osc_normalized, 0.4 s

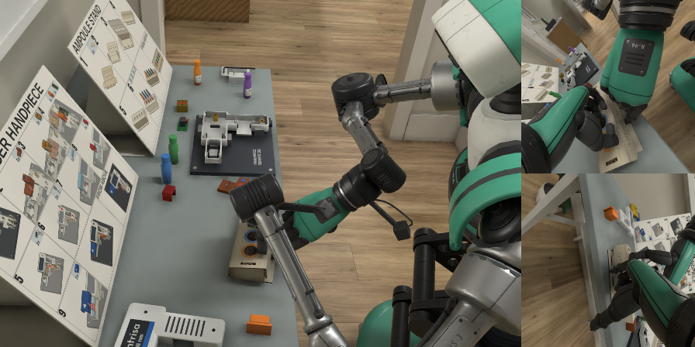R 416 95 15, 36 -30 -88, 59 81 -4, 72, tips 15 -13 123, 15 105 124, 6 44 74, -10 40 66, -22 39 60. L 474 132 44, 1 -1 -100, -16 99 -2, 17, tips 17 -25 106, 17 -70 107, 6 -44 74, -10 -40 66, -22 -39 60. Base. Camera 346 774 723, 17 -76 -63, -96 -27 6

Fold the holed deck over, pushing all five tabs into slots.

[0.000, 0.000, 0.011, 0.000, 0.000, 0.000, -0.18, 0.000, 0.000, 0.000, 0.000, 0.000, 0.000, 0.000, 0.000, 0.000, 0.000, 0.000, 0.000, 0.000, 0.000, 0.000, -0.001, 0.001, 0.046, 0.000, 0.000, 0.000, 0.48, 0.006, 0.007, 0.001, 0.000, 0.000, 0.000, 0.000, 0.000, 0.000, 0.000, 0.000, 0.000, 0.000, 0.000, 0.000, 0.000, 0.000, 0.000]
